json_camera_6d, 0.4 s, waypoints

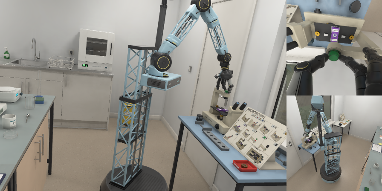R 704 -50 1959, 20 92 33, -25 -28 93, 30, tips 0 -29 176, 30 95 176, 0 24 177, -30 95 176. Base. Camera 683, 13 -96 -25
{"arm": {"position": [0.704, -0.050, 1.959], "rotation": [-0.947, 0.269, -0.177, -0.252, -0.276, 0.927], "gripper": 0.030, "thumb": [0.000, -0.029, 0.176], "index": [0.030, 0.095, 0.176], "middle": [0.000, 0.024, 0.177], "ring": [-0.030, 0.095, 0.176]}, "base": [0.000, 0.000, 0.000]}

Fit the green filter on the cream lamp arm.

{"arm": {"position": [0.704, -0.048, 1.960], "rotation": [-0.947, 0.266, -0.179, -0.253, -0.272, 0.928], "gripper": 0.036, "thumb": [0.000, -0.032, 0.176], "index": [0.030, 0.096, 0.176], "middle": [0.000, 0.029, 0.178], "ring": [-0.030, 0.094, 0.176]}, "base": [0.000, 0.000, 0.000]}
